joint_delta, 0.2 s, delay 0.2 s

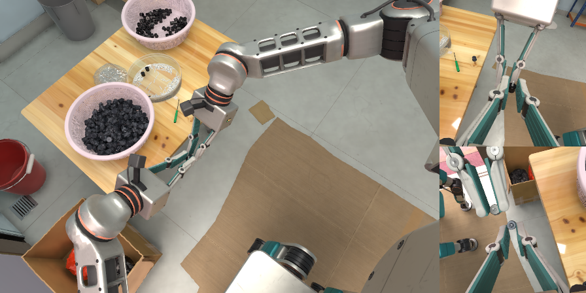R joints 54 55 -72 99 -107 63 -73, 512 -231 662, 3 53 -85, 100 -5 0, 13. L joints 31 -3 -41 82 -144 76 104, 501 -187 711, 0 -84 -55, -100 0 0, 13. Torso joints 223. Camera 275 -33 1383, 24 -32 -92, -79 -61 0

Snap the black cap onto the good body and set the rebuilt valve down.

R515497498536495520507487 L500500500500500500500487
